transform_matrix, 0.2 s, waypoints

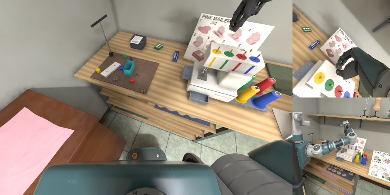R 606 -392 340, 0 0 -100, 97 -24 0, 19, tips 15 27 125, 24 63 125, 6 60 125, -10 43 57, -22 42 51. Base. Head 0 59. Camera 120 -5 542, 52 0 -86, 0 -100 0
matrix: 0.241 0.970 0.002 0.606 0.970 -0.241 -0.005 -0.392 -0.004 0.003 -1.000 0.340; gripper: 0.019; thumb: 0.015 0.027 0.125; index: 0.024 0.063 0.125; middle: 0.006 0.060 0.125; ring: -0.010 0.043 0.057; little: -0.022 0.042 0.051
base: 0.000 0.000 0.000
head: -0.001 1.027

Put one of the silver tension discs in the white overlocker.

matrix: 0.242 0.970 0.000 0.607 0.970 -0.242 -0.007 -0.392 -0.006 0.002 -1.000 0.340; gripper: 0.004; thumb: 0.015 0.036 0.123; index: 0.023 0.058 0.124; middle: 0.006 0.056 0.124; ring: -0.010 0.043 0.056; little: -0.021 0.041 0.051
base: -0.002 0.006 -0.059
